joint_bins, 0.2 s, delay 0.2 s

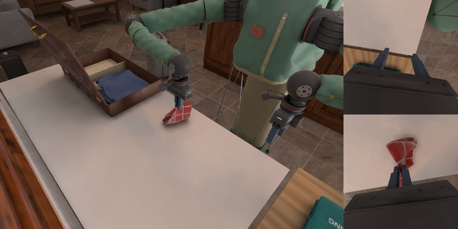R joints 74 45 -84 125 77 -91 79, 605 -112 123, 0 0 -100, 0 -100 0, 9. L joints 85 71 -90 139 80 -86 -27, 530 294 189, 10 -1 -99, -99 10 -10, 61. Torso joints 685. Base. Camera 1146 394 736, -52 -53 -67, -72 69 1

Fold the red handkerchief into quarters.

135 137 129 130 135 127 104 14 128 128 128 128 128 128 128 141 128 128 128 128
